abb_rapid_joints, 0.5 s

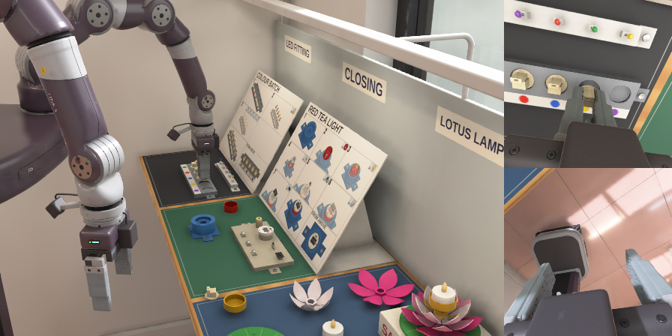R joints 16 17 42 103 0 18 -16, 368 -278 160, 1 0 -100, 0 -100 0, 94. L joints 43 51 32 76 0 21 -19, 360 466 43, -1 -1 -100, 40 -92 1, 16. Torso joints 803. Base. Camera 705 -1041 700, -12 91 -39, 99 13 -2
T_ROB_R: MoveAbsJ [16.4,16.7,42.2,102.9,-0.1,17.6,-16.4], vmax, fine, tool0;
T_ROB_R: g_MoveTo 94.0;
T_ROB_L: MoveAbsJ [42.8,51.1,32.3,76.5,0.2,21.2,-19.4], vmax, fine, tool0;
T_ROB_L: g_MoveTo 15.8;
Set_torso [803.0];
Set_base [0.0,0.0,0.0];

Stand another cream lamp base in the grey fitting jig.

T_ROB_R: MoveAbsJ [16.4,16.7,42.2,102.9,-0.3,17.6,-16.2], vmax, fine, tool0;
T_ROB_L: MoveAbsJ [42.7,52.1,32.6,75.9,-0.5,20.0,-18.5], vmax, fine, tool0;
T_ROB_L: g_MoveTo 0.0;
Set_base [0.0,-0.2,0.0];
